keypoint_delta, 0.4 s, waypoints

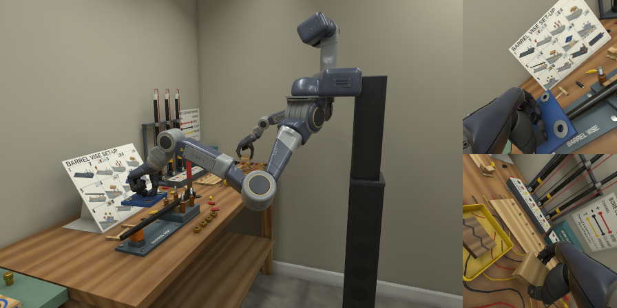R 80 377 1785, 4 97 23, -98 0 19, 46, tips 15 15 125, 24 76 125, 6 76 125, -10 43 56, -22 42 51. L -294 337 963, -6 100 2, 92 6 -38, 3, tips 17 -33 107, 19 -56 109, 6 -45 63, -10 -43 56, -22 -42 51. Base. Camera 501, 0 20 98, 100 2 0

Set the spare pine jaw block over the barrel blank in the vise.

R497494490486501504514501497t502529493i499484497m499485496r500499500l501499501 L496500489497500503505501500t501488492i505522480m500500501r500501500l501501500 B500566500
